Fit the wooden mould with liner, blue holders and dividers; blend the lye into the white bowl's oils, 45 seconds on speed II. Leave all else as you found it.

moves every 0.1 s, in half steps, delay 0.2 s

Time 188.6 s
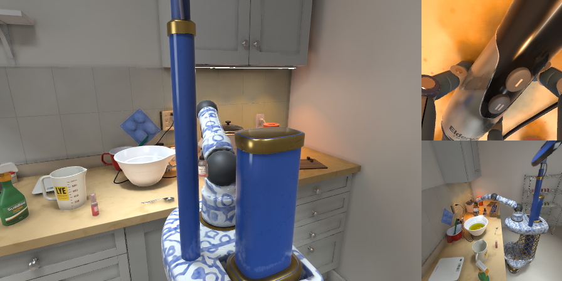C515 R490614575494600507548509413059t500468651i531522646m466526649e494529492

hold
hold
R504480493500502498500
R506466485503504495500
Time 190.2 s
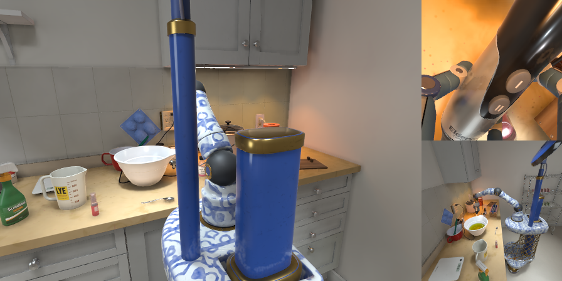C515 R496581570529592526555506417059t500469651i530523646m466526649e481506473

R519418504511486480500
R520422503511488480500
R516438502509492486500
R508458500506494491500
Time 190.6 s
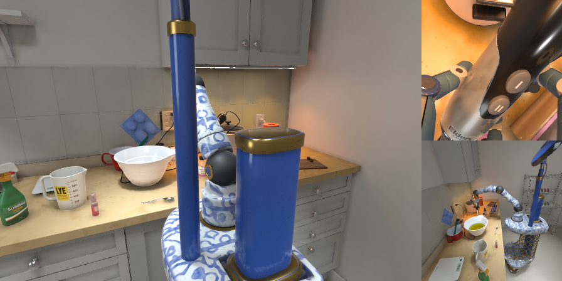C515 R500563571540584537564503423059t500469651i530523646m465525649e480501466

R504476501503496495500
hold
R500496498
hold
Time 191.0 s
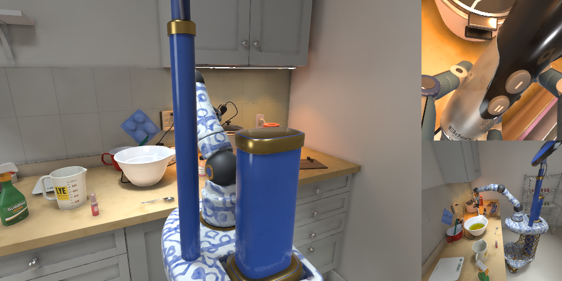C515 R502556572544580542567502426059t500468651i530523646m465525649e480499464

hold
hold
R494480492500498498500
R489460483501496496500
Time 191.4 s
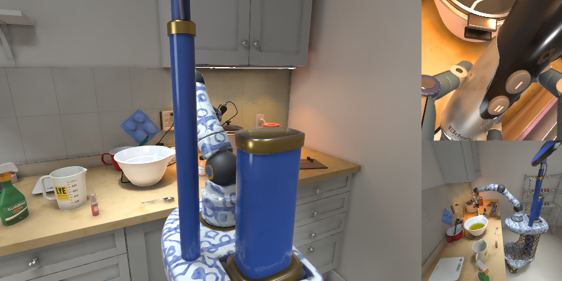C515 R502556572544580542567502426059t500468651i530523646m465525649e480499464

R482436471504494493500
R477422464506490491500
R472414461504490491500
R473414459505492489500
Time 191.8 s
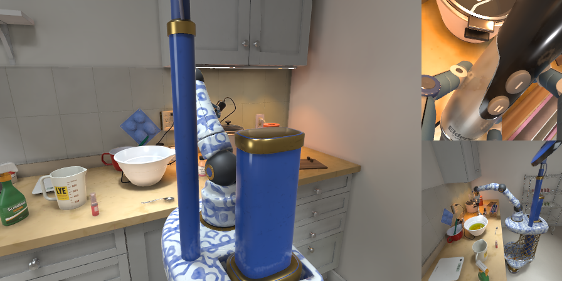C515 R500547568545577545570500429059t500468651i530523646m465525649e480494457

R464422459507496487500
R452432452509500486500
R440446447512504484500
R431456443514508483500
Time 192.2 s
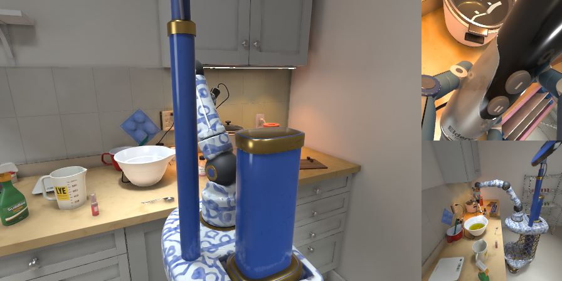C515 R493530559549570551574497432059t500468651i529523646m465525649e480489447

R428462440516512483500
R425464442516512483500
R427468444514512485500e444518469
R426470446514508485500e422528455
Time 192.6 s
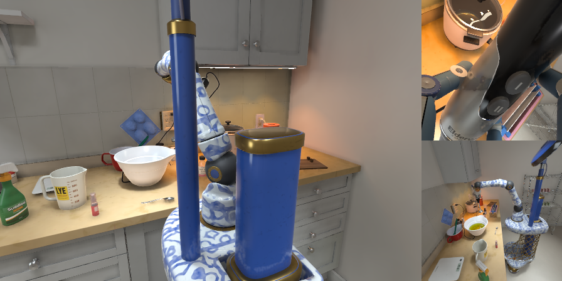C515 R478521547560558555569496428059t500468651i529523646m465525649e474489438

R423476450516498485500e421532441
R424482454517490488500e435530436
R428490463515484487500e446528432
R428496467515478489500e453528430
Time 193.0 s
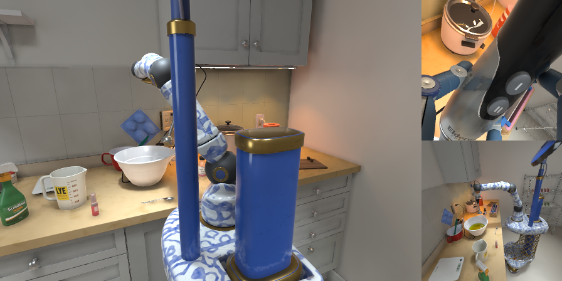C515 R462515537567544560568497426058t500469651i529523646m465525649e459495427

R425498468515474489500e461530427
R426496467517474489500e465532430
R427496469517474489500e468534435
R427496469515474489500e471538438
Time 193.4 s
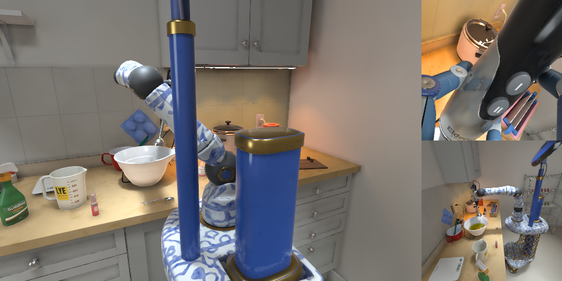C515 R446514531558531575579499439058t500469651i529523646m464525649e450501411

R427498469515476489500e474540443
R429500469514476491500e476542445
R433502472514476491500e477546450
R440508474514478491500e476550453
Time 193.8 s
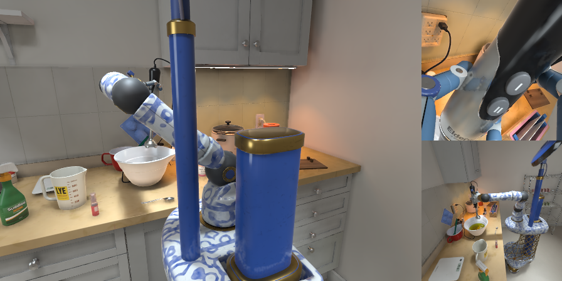C515 R429514525545517588589498455058t500469651i529523646m464525649e443510399

R455522480510484494500e476550462
R474538488505490497500e476550472
R489552495e476552480
R497558497e477554484
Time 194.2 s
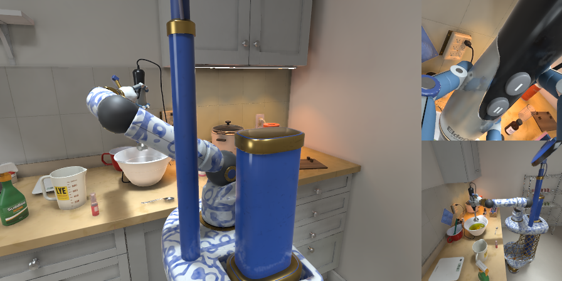C515 R417518520533507594594497467058t500469651i528523646m464525649e438521390

R500552498500500500500
R502538500
R504518501
hold
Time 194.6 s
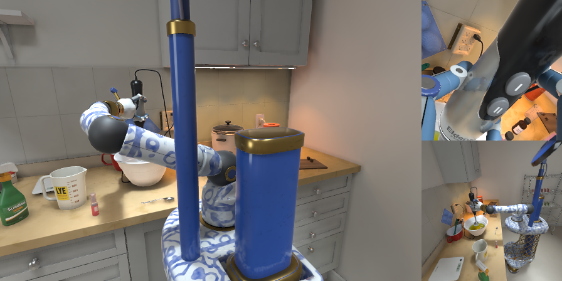C515 R416530520532506595595496469058t500469651i528523646m464525649e434531387

R500498498
hold
hold
hold
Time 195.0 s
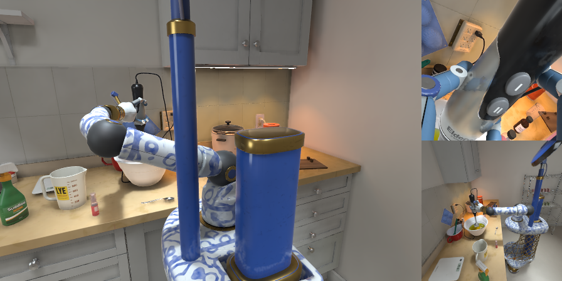C515 R416531520532506595595496469058t500469651i528523646m464525649e434531387

R502512500500500498500e493522496
R502528500498500498500e487540493
R502538500e485546493
R504540501e487546493
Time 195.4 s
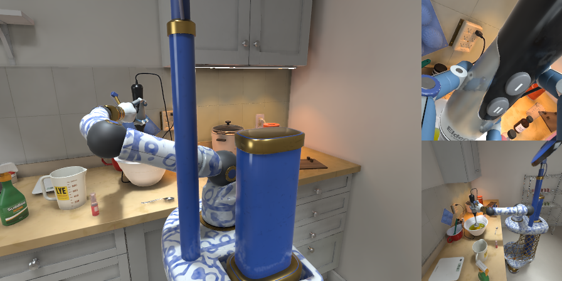C515 R417534520532506595595495469058t500469651i528523646m464525649e432536387

R504542501500500498500e489546495
R502540498e491544496
R500538498e493542494
R500536498e492544498
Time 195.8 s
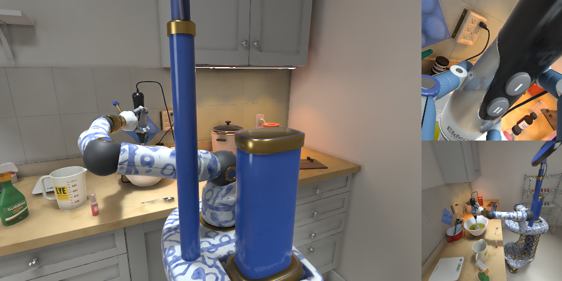C515 R417543520532506595595494469058t500469651i528523646m464525649e430547386

R500534500498500500500e495542497
R502528500e497536497
R502514498
R502502498
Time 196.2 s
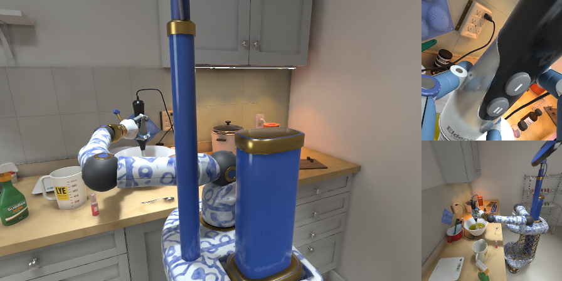C515 R417551520532506595595494469058t500469651i528523646m464525649e428556385

hold
hold
R500496500
hold
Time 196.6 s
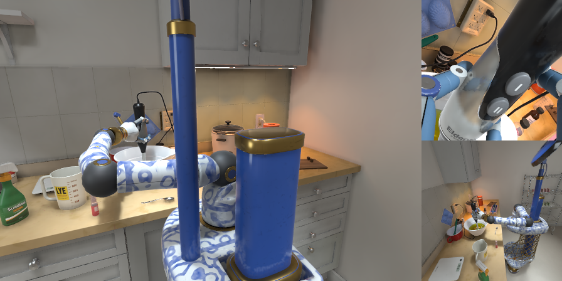C515 R417553520532506595595494469058t500469651i528523646m464525649e428557385

hold
R500504500
R500512500500500502500e497518503
R500514500e498524502
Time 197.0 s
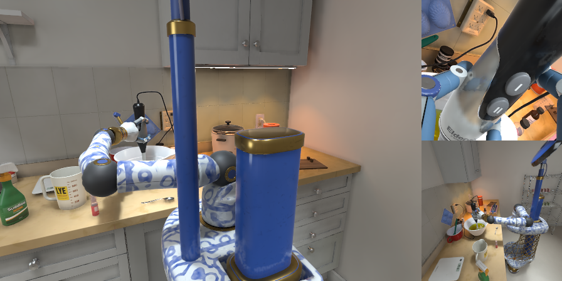C515 R417553520532506595595494469058t500469651i528523646m464525649e428557385

R500512500
R500508498
hold
hold
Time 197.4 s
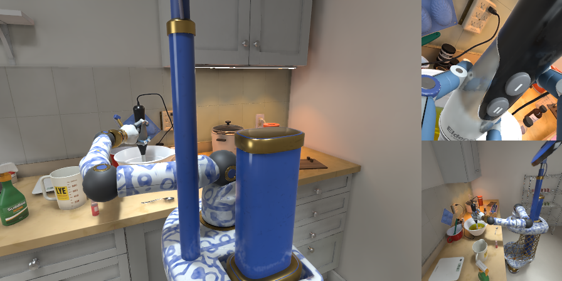C515 R417556521532506595595494469058t500469651i528523646m464525649e428561385

hold
hold
hold
hold
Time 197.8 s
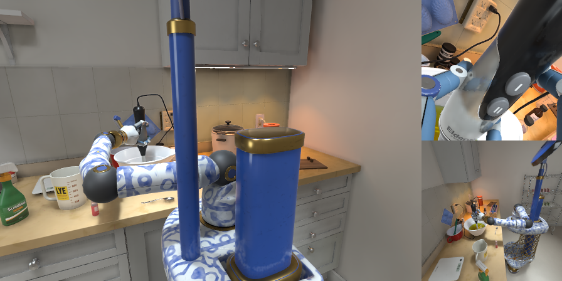C515 R417557520532506595595494469058t500469651i528523646m464525649e428561385

hold
R502502500
R502506500500502500500e497520503
R502504500e497520503
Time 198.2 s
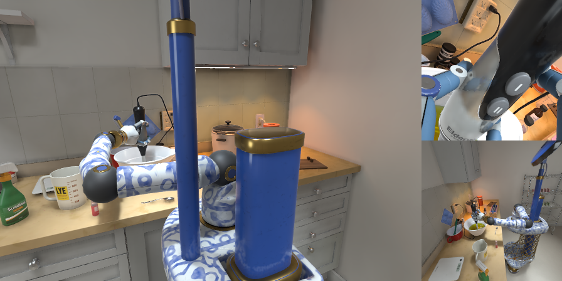C515 R416557520532506595595494469058t500469651i528523646m464525649e428561385

R500500500e498506502
Re500498500
hold
hold
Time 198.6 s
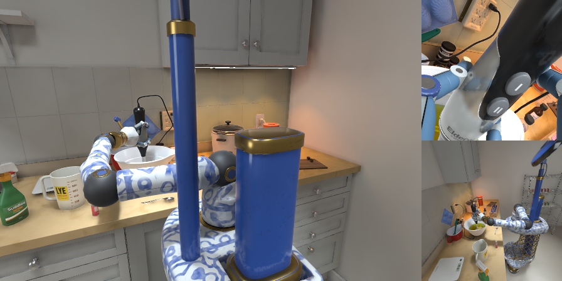C515 R417558520533506594594494468058t500469651i528523646m464525649e427564386

hold
hold
R500504498
R500510498500498500500
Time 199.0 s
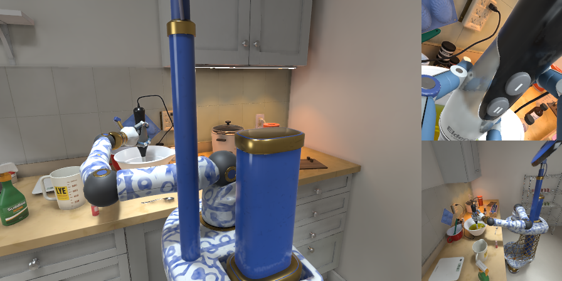C515 R417558520533506594595494468058t500469651i528523646m464525649e427564386

hold
R500508502
hold
hold
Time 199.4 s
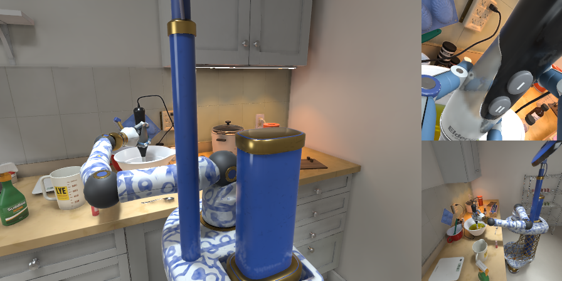C515 R417558520532506595595495469058t500469651i530524646m466525649e428565385

hold
hold
hold
hold
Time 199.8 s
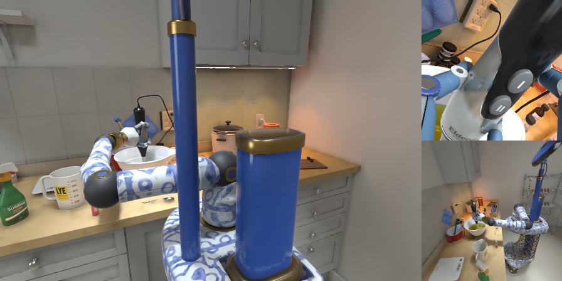C515 R417558520532506595595495469058t500469651i530523646m466526649e428565385

hold
hold
hold
hold
